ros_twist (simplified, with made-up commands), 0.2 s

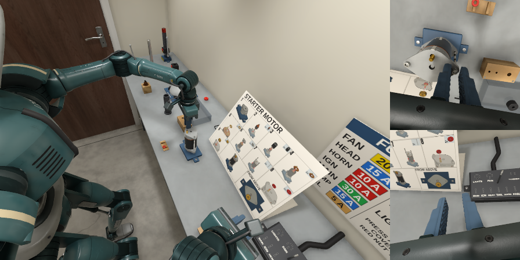R 533 -330 198, 75 19 -64, 24 -97 -1, 24. L 540 113 146, 0 0 -100, 0 100 0, 14. Base. Camera 352 -404 673, 28 64 -71, 93 -37 3

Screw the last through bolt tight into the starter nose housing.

right_twist: {linear: {x: 0.000, y: 0.000, z: 0.000}, angular: {x: 0.00, y: 0.00, z: 0.00}}
right_gripper: {position: 0.024}
left_twist: {linear: {x: 0.000, y: 0.000, z: 0.000}, angular: {x: 0.00, y: 0.00, z: 2.05}}
left_gripper: {position: 0.014}
cmd_vel: {linear: {x: 0.000, y: 0.000}, angular: {z: 0.00}}
